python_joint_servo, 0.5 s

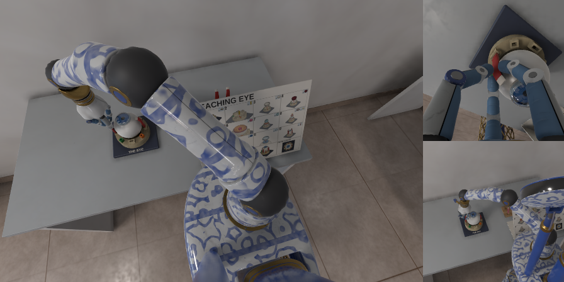R joints -44 48 3 72 -3 56 135, 473 418 135, 4 4 -100, 4 -100 -4, 12, tips 0 -9 146, 15 8 149, -14 8 148. Torso joints 579. Base. Head -15 64. Camera 0 135 762, 42 -11 -90, -26 -97 0
arm.servo_j([-0.761, 0.837, 0.053, 1.265, -0.048, 0.978, 2.350])
arm.gripper.move(0.012)
arm.move_thumb(0.000, -0.009, 0.146)
arm.move_index(0.015, 0.008, 0.149)
arm.move_middle(-0.014, 0.008, 0.148)
torso.move(0.579)
base.move(0.000, 0.000, 0.000)
head.move(-0.262, 1.116)

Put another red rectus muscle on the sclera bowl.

arm.servo_j([-0.761, 0.851, 0.051, 1.277, -0.048, 0.953, 2.350])
arm.gripper.move(0.010)
arm.move_thumb(0.000, -0.008, 0.146)
arm.move_index(0.013, 0.008, 0.148)
arm.move_middle(-0.013, 0.008, 0.147)
head.move(-0.261, 1.115)
